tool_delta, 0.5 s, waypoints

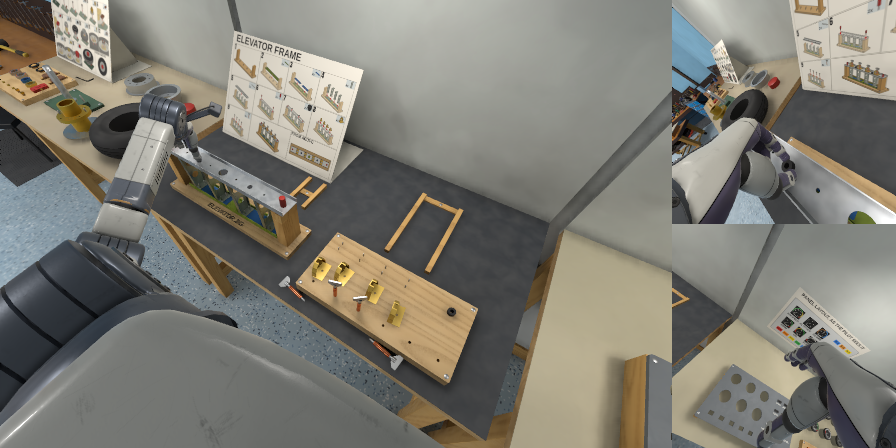R 580 142 -54, 0 100 0, 56 0 83, 96, tips 15 -12 123, 21 106 124, 4 106 125, -13 107 122, -28 104 102. L -389 529 660, -1 100 5, 44 5 -90, 4, tips 16 -33 124, 15 -61 125, 7 -45 63, -10 -43 56, -22 -42 51. Base. Camera 699, 0 79 62, 100 0 0

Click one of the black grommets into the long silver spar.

R501500500 L501500501500500500507t500505500i500495500m500501500r500501500l500500500
